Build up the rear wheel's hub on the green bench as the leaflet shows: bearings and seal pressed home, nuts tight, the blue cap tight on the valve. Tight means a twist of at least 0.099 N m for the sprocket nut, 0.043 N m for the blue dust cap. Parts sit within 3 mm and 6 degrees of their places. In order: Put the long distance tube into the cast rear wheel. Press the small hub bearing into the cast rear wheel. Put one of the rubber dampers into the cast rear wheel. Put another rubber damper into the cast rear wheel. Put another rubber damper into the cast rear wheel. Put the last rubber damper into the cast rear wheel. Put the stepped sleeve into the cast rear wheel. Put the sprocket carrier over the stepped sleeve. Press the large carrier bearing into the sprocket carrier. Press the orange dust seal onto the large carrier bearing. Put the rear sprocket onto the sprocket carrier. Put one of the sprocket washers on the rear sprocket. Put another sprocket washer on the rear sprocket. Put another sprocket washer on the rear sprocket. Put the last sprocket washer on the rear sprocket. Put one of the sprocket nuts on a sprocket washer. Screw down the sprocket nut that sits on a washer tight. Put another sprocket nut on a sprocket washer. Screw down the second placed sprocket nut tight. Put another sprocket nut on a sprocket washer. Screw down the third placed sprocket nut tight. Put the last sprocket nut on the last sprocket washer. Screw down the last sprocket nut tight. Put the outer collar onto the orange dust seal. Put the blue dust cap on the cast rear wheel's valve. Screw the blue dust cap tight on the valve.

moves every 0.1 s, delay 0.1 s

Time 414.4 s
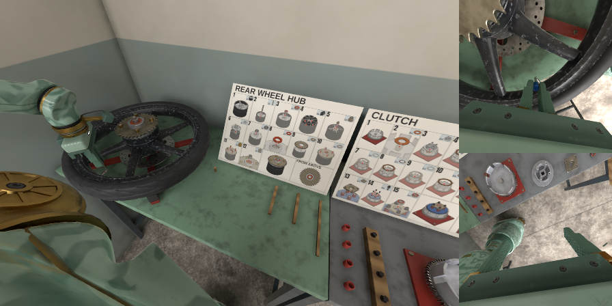C544 R629554211500600500582500443110e586490154 L397608346499600500529500404011e379516287 E535545

L502500500500556499500
L502500500500556500500
L502500500499556500500e500500501
L502500500499552500500
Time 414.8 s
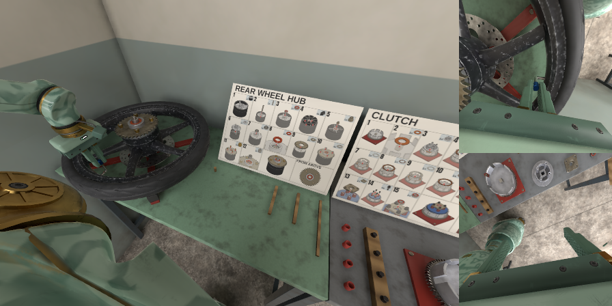C544 R629554211500600500582500443110e585490154 L397608346500600500447500415011e379515287 E535545

L502500499500532500500
L502500499500511500500
hold
hold
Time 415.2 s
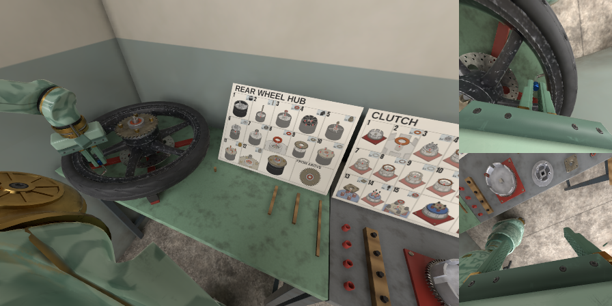C544 R629554211500600500582500443110e585490154 L397608346500600501418500443011e379515287 E535545

L500499500500500500500
hold
hold
hold
L500499500500500500510
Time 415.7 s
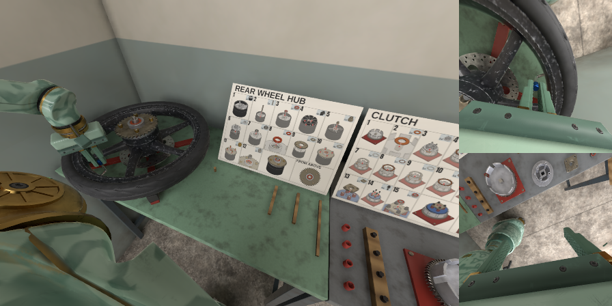C544 R629554211500600500582500443110e585490154 L397608346499600500418500443011e379515287 E535545

L500499500500500500507
L500500499500498500500
L501500499500479499500
L501500499500456499500
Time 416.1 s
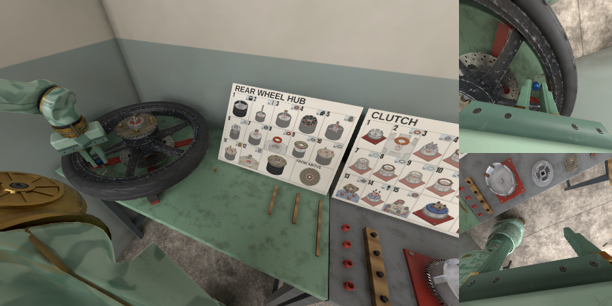C544 R629554211500600500582500443110e585490154 L397608346499600500418500442018e379515287 E535545

L501500500500445500500e498504499
L501500500500442500500
L500500499500442500500
L499500499500441500500
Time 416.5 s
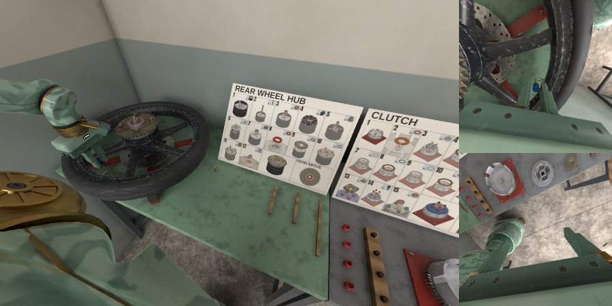C544 R629554211500600500582500443110e585490154 L398608346500600500481500402018e379516287 E535545

L500499500501441500500
L500499500501441500500e498503498
L500500500501442500500
L500500500500442500500
